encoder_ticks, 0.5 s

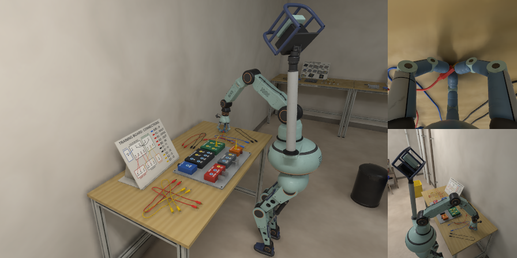R joints 19 47 90 8 36 110, 517 -173 825, 3 3 -100, -71 -70 -4, 12, tips 0 -15 133, 12 6 131, -11 8 133. Torso joints 290. Base. Camera -272 1586 1661, 48 -78 -39, -85 -53 0
2261,2580,3070,2137,2458,3304,12,0,-15,133,12,6,131,-11,8,133,290,0,0,2048

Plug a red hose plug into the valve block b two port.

2262,2557,3075,2134,2477,3307,35,0,-26,133,21,12,132,-23,13,133,290,0,0,2048
